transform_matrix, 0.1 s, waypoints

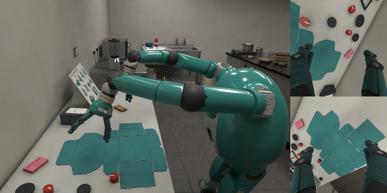R 622 -16 228, 31 15 -94, -53 -79 -30, 126, tips 0 -75 146, 12 74 147, -12 74 147. L 689 305 201, 40 23 -89, 77 44 46, 126, tips 0 75 145, 12 -74 147, -12 -74 147. Base. Camera 446 1003 636, 4 -93 -36, -100 -5 2
right matrix: 0.791 -0.529 0.307 0.622 -0.590 -0.793 0.154 -0.016 0.162 -0.303 -0.939 0.228; gripper: 0.126; thumb: 0.000 -0.075 0.146; index: 0.012 0.074 0.147; middle: -0.012 0.074 0.147
left matrix: -0.497 0.770 0.400 0.689 0.868 0.438 0.234 0.305 0.005 0.464 -0.886 0.201; gripper: 0.126; thumb: 0.000 0.075 0.145; index: 0.012 -0.074 0.147; middle: -0.012 -0.074 0.147
base: 0.000 0.000 0.000

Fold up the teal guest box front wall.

right matrix: 0.695 -0.633 0.341 0.631 -0.703 -0.698 0.137 -0.025 0.151 -0.335 -0.930 0.226
left matrix: -0.493 0.772 0.401 0.690 0.870 0.436 0.230 0.305 0.003 0.463 -0.886 0.202
base: 0.000 0.001 0.000
